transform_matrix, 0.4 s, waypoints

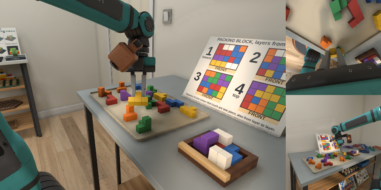R 416 -34 97, -23 -19 -95, 66 -75 0, 21. Camera -19 -463 321, 68 64 -35, 68 -73 0
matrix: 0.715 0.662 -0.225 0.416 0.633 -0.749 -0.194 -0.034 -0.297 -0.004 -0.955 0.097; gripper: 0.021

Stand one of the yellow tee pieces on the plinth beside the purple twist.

matrix: 0.928 0.364 0.079 0.396 0.363 -0.931 0.026 -0.123 0.083 0.005 -0.997 0.106; gripper: 0.000
